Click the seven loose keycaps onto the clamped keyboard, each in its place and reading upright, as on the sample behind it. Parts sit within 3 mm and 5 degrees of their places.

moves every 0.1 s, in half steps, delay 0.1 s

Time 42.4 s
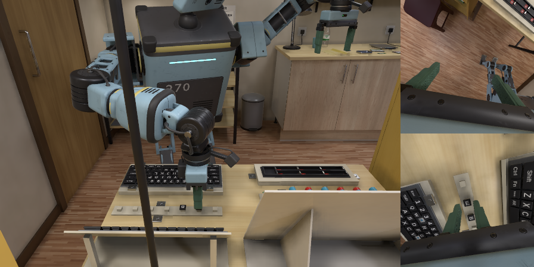C527 R498619383499600499498499400026e429553417 L614545491500600499404500472110e607503567

R500520500
R500510500500500500497
R500506500
R500502500500500500488
hold
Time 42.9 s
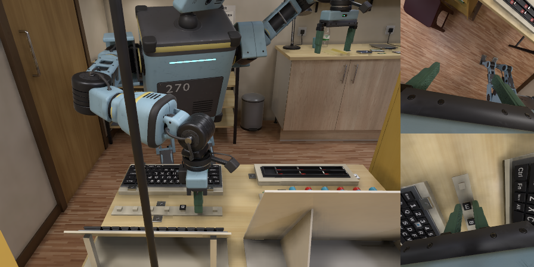C527 R498622383499600499498499400023e429554417 L614545491500600499404500472110e607503567

R501498502500502500500
R500486509500514500500
R498476519500528500500
R495474531500548500500
R494478543500568500500e473480499
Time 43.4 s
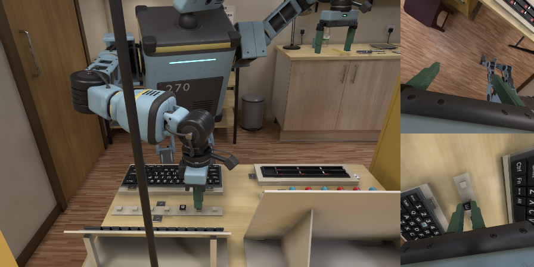C527 R497619386499600499483499401016e426552417 L614545491500600499404500472110e607503567

R494484554502582499500e471480500
R492490559502590499500e476486500
R492494559502592499500e478490501
R491498557500592500500
R493500556501588502500
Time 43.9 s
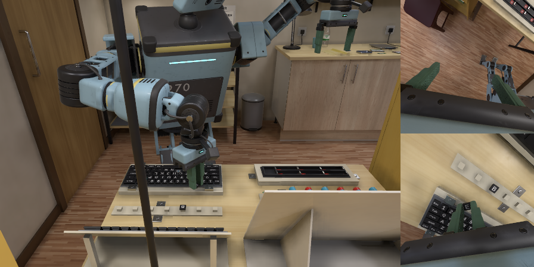C527 R496616399500600499423499436016e421549417 L614545491500600499404500472110e607503567

R494504554503584501500
R495508542502568499500
R496512529500548500500e496500500
R497510517500526500500
R499504507502510499500
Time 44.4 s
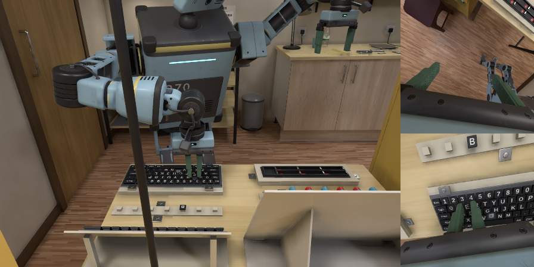C527 R494617411499600499400499500016e418549417 L614545491500600499404500472110e607504567

hold
hold
hold
R502504499
R503510501
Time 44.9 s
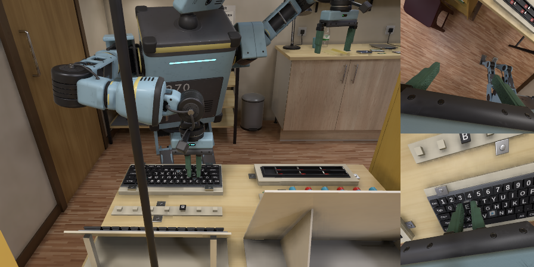C527 R494618412500600500400500503016e418549417 L614545491500600499404500472110e607504567

R501510502
R500506500
hold
R500502500498500501505
hold
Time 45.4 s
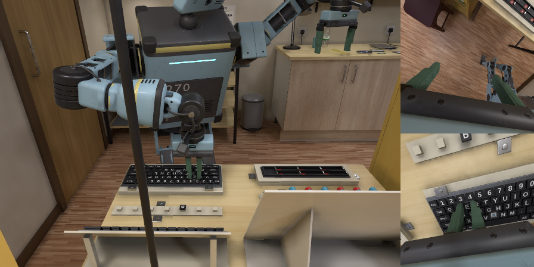C527 R494619412500600499400500502021e418550417 L614545491500600499404500472110e607504567

R500500500
R500496500
R500494500
R500494500
hold
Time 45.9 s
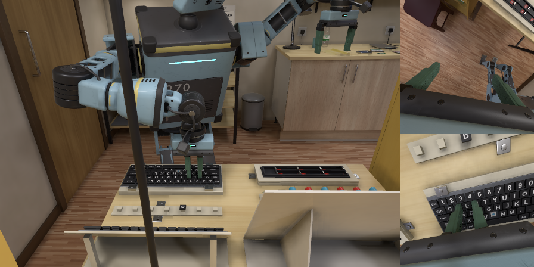C527 R494618412499600499400499502021e418550417 L614545491500600499404500472110e607504567

R500498500
R500498500502500499479
hold
hold
hold
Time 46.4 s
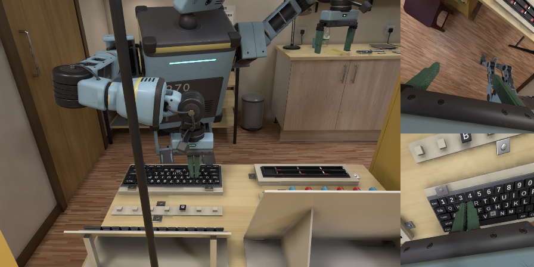C527 R494618412500600500400500502000e418550417 L614545491500600499404500472110e607504567

R500502500
R500506500
R500510500
R500512500
R498514501
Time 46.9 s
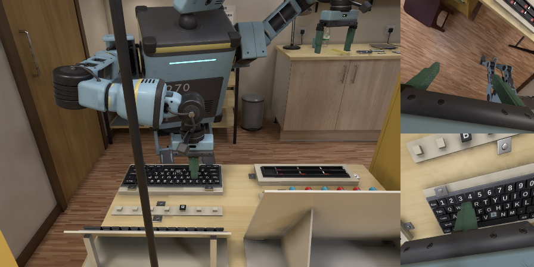C527 R494619412500600500400500502000e418550417 L614545491500600499404500472110e607504567

R498516501
R497520499501500502500
hold
hold
R497506499
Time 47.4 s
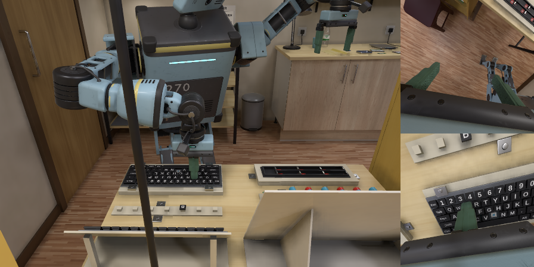C527 R494619412500600499400500502000e418551417 L614545492500600499404500472110e607504567

R497494495500500500514
R491482471
R485474441500500500520e492482502
R479482408
R476496388
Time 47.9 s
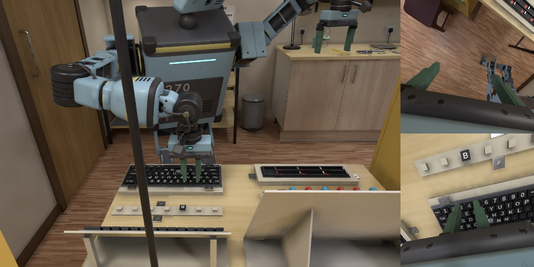C527 R491615400499600500400499502026e417548417 L614545491500600499404500472110e607503567

R476514398
R482520424
R490516460
R496506486
hold
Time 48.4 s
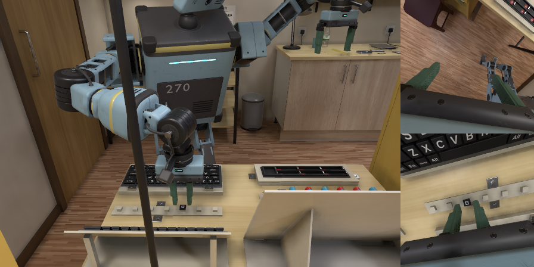C527 R487618383499600500400499502026e419552417 L614545491500600499404500472110e607503567

R500500500
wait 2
R502510499
R502520499498500501500
R501520502
R501512502500500500497e500498500
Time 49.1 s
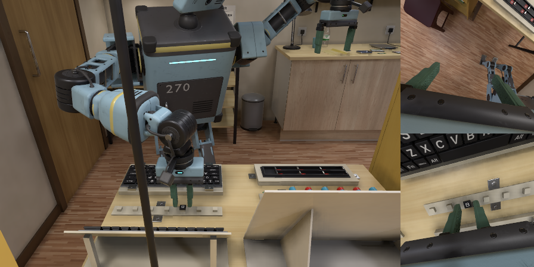C527 R487621383499600500400499502026e419553417 L614545491500600499404500472110e607503567

hold
R500500500500500500490
R500500500
R499498503
R496484524
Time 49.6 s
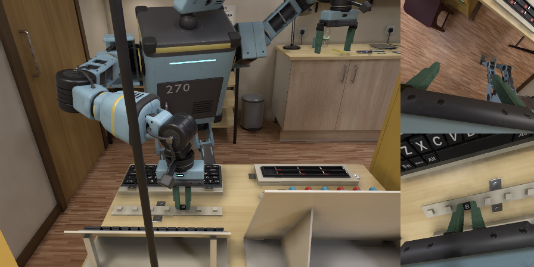C527 R487622383499600499400499502016e419552417 L614545491500600499404500472110e607504567

R493468550
R488466583
R483476610e449480509
R481490619e453484509
R482500617e466492507
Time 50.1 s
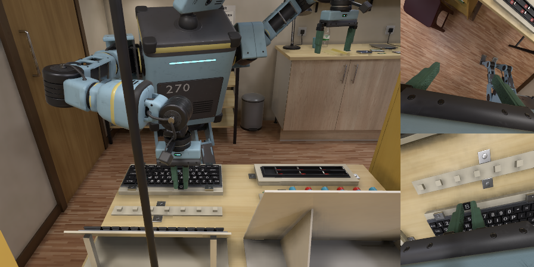C527 R485616400499600499400499502016e410549418 L614545491500600499404500472110e607504567

R485510595e482502504
R489514567e490506502
R495512536
hold
hold
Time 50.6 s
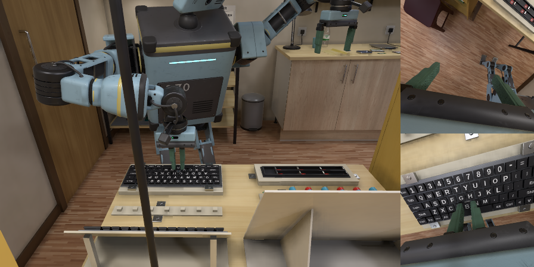C527 R481617422499600499400499502016e405548419 L614545491500600499404500472110e607503567

hold
R500500500
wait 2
R500506500
R500510500
R500510500
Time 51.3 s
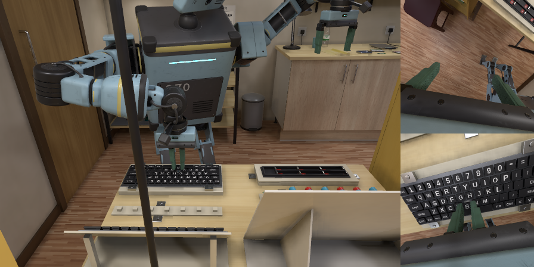C527 R481618422499600499400499502016e405549419 L614545491500600499404500472110e607503567

hold
R500502500
R500500500500500500505
hold
hold
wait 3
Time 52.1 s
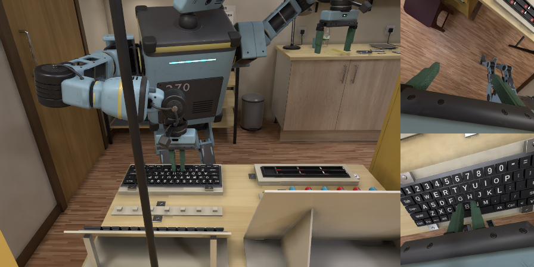C527 R481619422499600499400499502020e405549419 L614545491500600499404500472110e607503567

hold
R500496500
R500494500
R500494500
hold
hold
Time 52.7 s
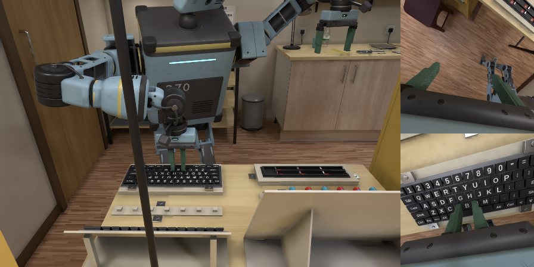C527 R481618422499600499400499502021e405549419 L614545491500600499404500472110e607503567

R500500500500500500479
hold
hold
hold
hold
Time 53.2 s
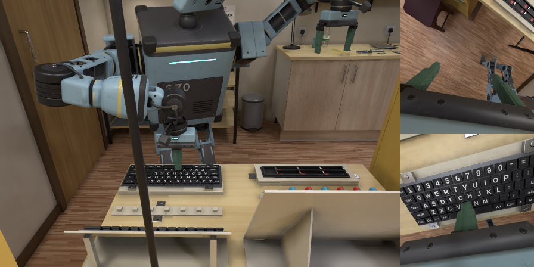C527 R481618422499600499400499502000e405549419 L614545491500600499404500472110e607503567

R500504500
R500508500
R500512500
R499514498
R497518499
